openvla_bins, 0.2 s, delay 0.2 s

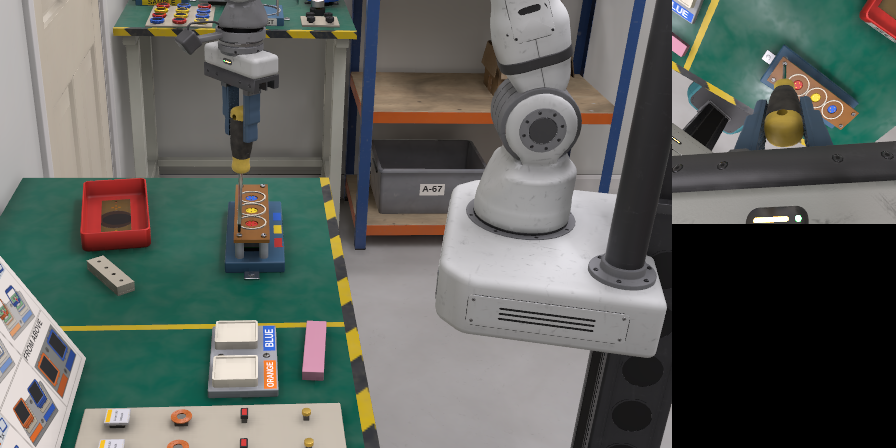R -139 -139 1281, -4 89 45, -72 -34 61, 31. Base. Camera 691, 4 -89 -45

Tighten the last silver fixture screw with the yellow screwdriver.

127 128 129 131 49 88 1 128 128 128
